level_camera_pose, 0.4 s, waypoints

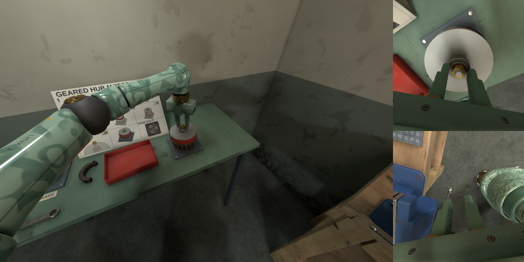R 496 330 -54, 1 100 -1, -56 0 -83, 21. L -62 357 471, -1 100 0, 96 1 -29, 30. Base. Camera 484, 0 64 77, 100 0 0
R624582237501600499444500417021 L485589368499600500596501471030 B500500500

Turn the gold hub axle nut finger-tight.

R624582236501600499444500417021 L485589368500600500582500558030
